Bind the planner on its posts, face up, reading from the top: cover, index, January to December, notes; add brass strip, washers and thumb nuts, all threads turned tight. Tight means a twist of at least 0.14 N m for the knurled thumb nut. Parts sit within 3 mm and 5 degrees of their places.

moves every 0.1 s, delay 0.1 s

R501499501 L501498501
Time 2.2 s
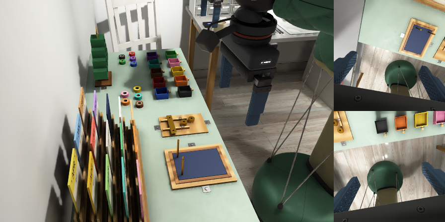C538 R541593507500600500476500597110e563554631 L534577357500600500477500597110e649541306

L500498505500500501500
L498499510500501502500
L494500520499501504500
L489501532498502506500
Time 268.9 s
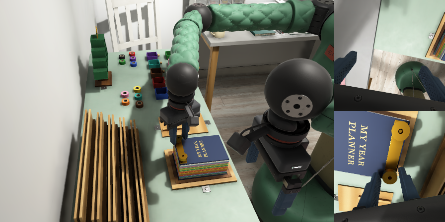C538 R511648405500600500422500437032e535597530 L547608333500600500484500599110e666579300

R501499501500446500500
R501499501500445500500
R501498501500444500500
R501498501500445500500
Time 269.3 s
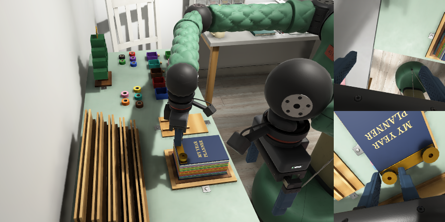C538 R511648405500600500494500400032e535597530 L547608333500600500484500599110e666579300

R501498501499446500500
R500498502499444500500
R500498502500444500500
R501498501500445500500
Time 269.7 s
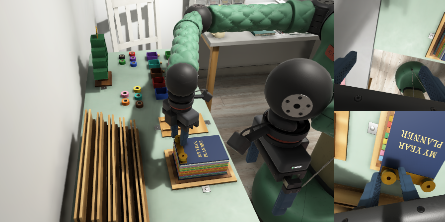C538 R511648405500600500569500427032e535598530 L547608333500600500485500599110e666579300

R501498501500445500500
R501498501500445500500
R501498501500445500500
R501499501499444500500
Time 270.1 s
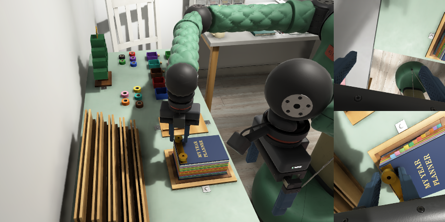C538 R511648405500600500600500500032e535598530 L547608333500600500484500599110e666579300

R501499501499445500500
R501498502500444500500
R501498501500445500500
R501498501500446500500
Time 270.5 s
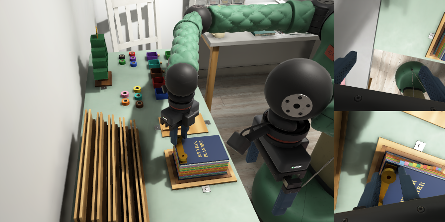C538 R511648405500600500568500574032e535598530 L547608333500600500484500599110e666579300

R501498501500445500500
R500498501500444500500
R500499501500445500500
R501499502500446500500
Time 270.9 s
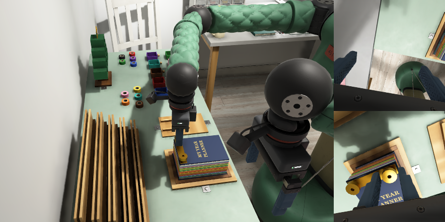C538 R511648405500600500492500600032e535598530 L547608333500600500484500599110e666579300

R501498502500446500500
R501498501500445500500
R501498501500449500484
R501498501500486500500
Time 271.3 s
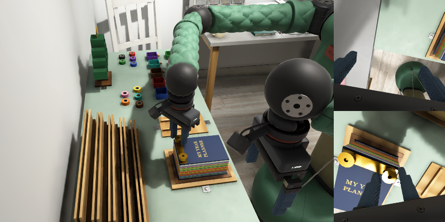C538 R511648405500600500423500563032e535599530 L547608333500600500484500599110e666579300

R501498501499529500500
R501499501499550500500
R501498501500553500500
R501498501500542500500
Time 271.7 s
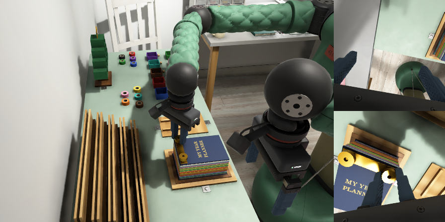C538 R511648405500600500436500577023e535599530 L547608334500600500485500599110e666579300

R501498501500528500504
R501498501500520500500
R501498502500518500500
R501498502500518500500
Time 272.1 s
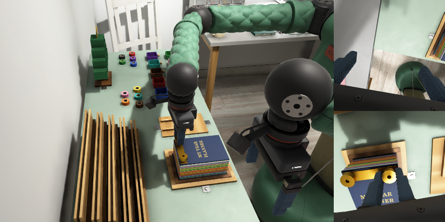C538 R511648405500600500479500598023e535599530 L547608333500600500484500599110e666579300

R501498502500520500500
R501498501500532500500
R501499501500546500500
R501499502500553500500
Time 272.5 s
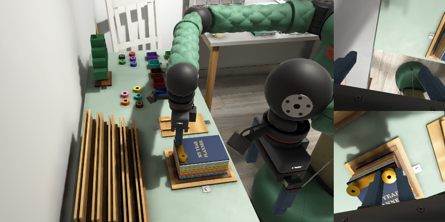C538 R511648405500600500515500599023e535599530 L547608333500600500484500599110e666579300

R501498502500555500500
R501498502500555500500
R501499502500555500500
R501499502500555500500
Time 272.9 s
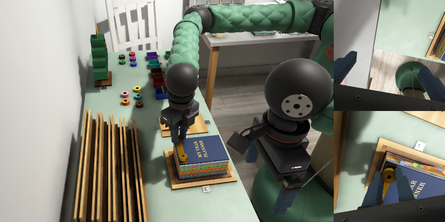C538 R511648405500600500581500558023e535599530 L547608333500600500484500599110e666579300

R501499502500554500500
R502499502500541500500
R502498502500527500500
R502498502500520500500
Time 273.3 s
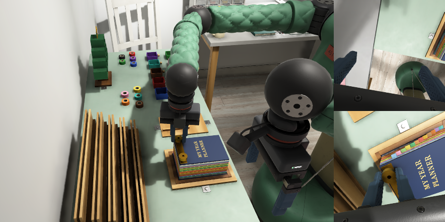C538 R511648405500600500599500489023e535599530 L547608333500600500484500599110e666579300

R502498502500518500500e501502492
R502498502500518500500
R502498502500519500500
R502498502500532500500
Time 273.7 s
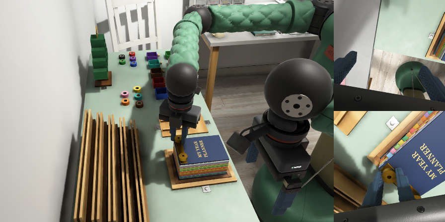C538 R511648405500600500592500461023e535598530 L547608333500600500485500599110e666579300

R502499502500544499500
R502499502500539499500
R502498502500526500500
R502498502500520500500
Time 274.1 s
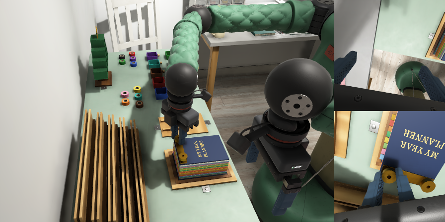C538 R511648405500600500560500420023e535598530 L547608333500600500484500599110e666579300

R503499501500519500500
R503499501500518500500
R503498501500519499500
R503498501500531499500
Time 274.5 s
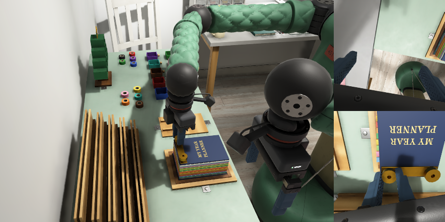C538 R511648405499600500534500406023e535598530 L547608334500600500485500599110e666579300

R503498501500545500500
R503499501500553500500
R503499501499553499500
R503499501499542499500e501501494
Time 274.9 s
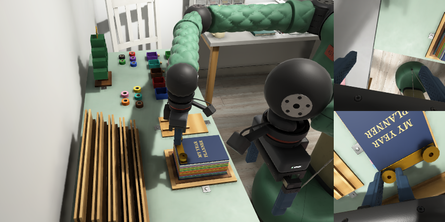C538 R511648405499600500475500403023e535598530 L547608334500600500485500599110e667579300

R502498501500527500500
R502498501500520500500
R502498501500518500500
R502498501500518500500
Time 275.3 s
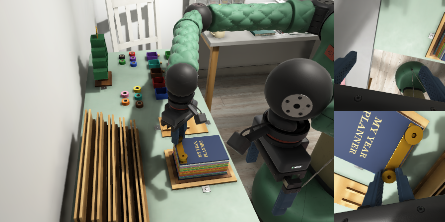C538 R511648405499600500433500426023e535597530 L547608333500600500484500599110e667579300

R502498501499519500500
R502498501499532500500
R502498501500544499500
R502498500500532499500
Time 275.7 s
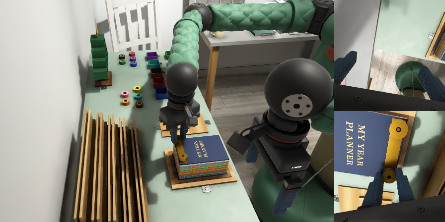C538 R511649405499600500411499455023e535597530 L547608333500600500484500599110e667579300

R502498500500514500500
hold
hold
R502498501500476500510
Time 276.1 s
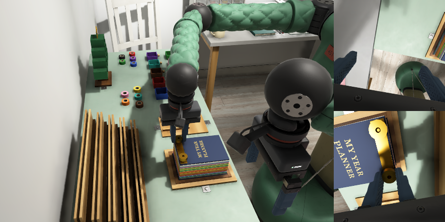C538 R511649405500600500402500482023e535596530 L547608333500600500485500599110e666579300

R502498501500454500509
R502499501500444500500
R501499501500444500500
R500499501500445500500
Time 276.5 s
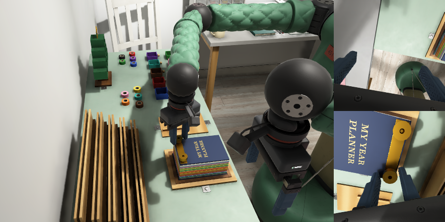C538 R511648405500600500424500435032e535597530 L547608333500600500484500599110e667579300

R500498501500444500500
R501498501500445500500
R501498501500444500500
R501499501500446500500
